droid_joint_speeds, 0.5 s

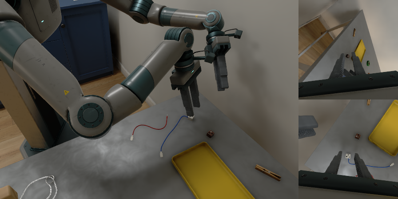R joints 56 31 -53 99 -140 106 77, 698 -245 56, 32 -18 -93, -51 -86 0, 44. L joints 65 -3 -46 46 -98 62 -149, 799 -184 118, 14 -81 -57, 0 -58 82, 26. Torso joints 678. Camera 549 -760 583, -2 72 -70, 100 6 4

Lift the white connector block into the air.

[0.06, 0.07, -0.26, -0.10, 0.07, -0.24, 0.09, 0.70, 0.00, 0.00, 0.00, 0.00, 0.00, 0.00, 0.00, 0.80, 0.001]
